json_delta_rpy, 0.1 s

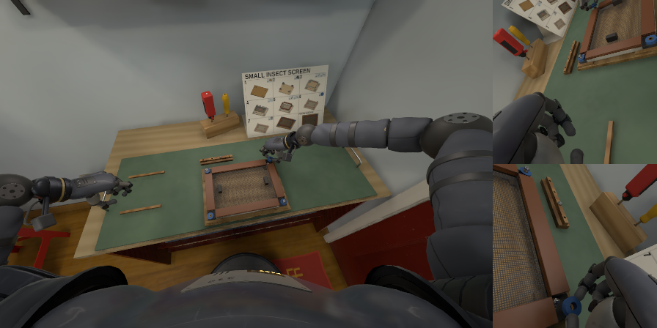R 563 -108 866, 0 0 -100, 56 83 0, 9, tips 17 30 107, 18 63 108, 7 45 63, -10 42 56, -22 41 51. L 335 404 957, 0 0 -100, -74 67 0, 8, tips 17 -31 106, 18 -64 108, 6 -44 74, -10 -40 66, -22 -39 59. Base. Head 0 55. Camera 122 0 1457, 57 0 -82, 0 -100 0

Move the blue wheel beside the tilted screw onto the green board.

{"right": {"position": {"x": 3.1, "y": -10.4, "z": 1.8}, "grip": 0.00}}
